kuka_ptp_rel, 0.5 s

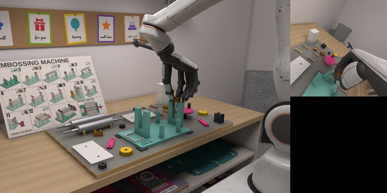R joints -8 3 113 -66 88 87, 523 -74 148, 0 -3 -100, 2 -100 3, 18, tips 22 49 176, 29 88 178, 5 89 177, -17 85 173, -39 87 155. Torso joints 474. Base. Camera -160 634 415, 75 -61 -27, -63 -78 2

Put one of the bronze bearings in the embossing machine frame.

PTP_REL {A1 0.09, A2 0.34, A3 0.12, A4 0.09, A5 -0.52, A6 0.45}
GRIP(2.6)
